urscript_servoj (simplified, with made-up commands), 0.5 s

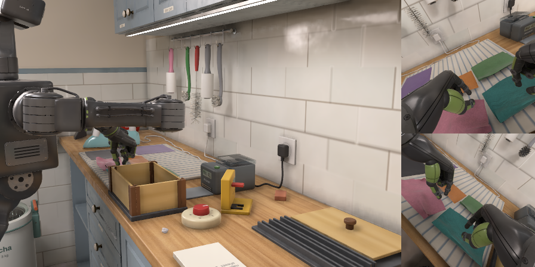R joints 86 21 -94 127 -135 88 -70, 385 27 69, 0 19 -98, 100 3 0, 2, tips 15 35 124, 16 59 125, 7 44 74, -10 40 66, -21 39 60. L joints 66 60 -69 122 63 -59 54, 451 145 70, -8 -29 -95, -96 27 0, 3, tips 15 -34 125, 16 -60 126, 6 -43 75, -10 -40 66, -21 -40 60. Torso joints 436. Base. Camera -303 -1184 406, 65 74 -17, 75 -66 -1
right: servoj([1.5024, 0.3722, -1.6439, 2.2223, -2.3547, 1.5434, -1.2239])
right: rq_move(251)
right: set_thumb([0.015, 0.035, 0.124])
right: set_index([0.016, 0.059, 0.125])
right: set_middle([0.007, 0.044, 0.074])
right: set_ring([-0.010, 0.040, 0.066])
right: set_little([-0.021, 0.039, 0.060])
left: servoj([1.1443, 1.0397, -1.2093, 2.1289, 1.0918, -1.0281, 0.9383])
left: rq_move(248)
left: set_thumb([0.015, -0.034, 0.125])
left: set_index([0.016, -0.060, 0.126])
left: set_middle([0.006, -0.043, 0.075])
left: set_ring([-0.010, -0.040, 0.066])
left: set_little([-0.021, -0.040, 0.060])
set_torso([0.436])
set_base([0.000, 0.000, 0.0000])

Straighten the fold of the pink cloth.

right: servoj([1.5054, 0.1331, -1.6285, 1.9622, -2.3257, 1.5292, -1.2485])
right: rq_move(249)
right: set_thumb([0.015, 0.034, 0.124])
right: set_index([0.015, 0.060, 0.125])
left: servoj([1.1231, 1.1995, -1.1711, 2.0371, 1.2899, -0.9378, 0.6675])
left: set_thumb([0.014, -0.034, 0.125])
left: set_index([0.015, -0.060, 0.126])
left: set_ring([-0.010, -0.040, 0.065])
left: set_little([-0.020, -0.040, 0.059])
set_base([0.000, 0.000, 0.0001])
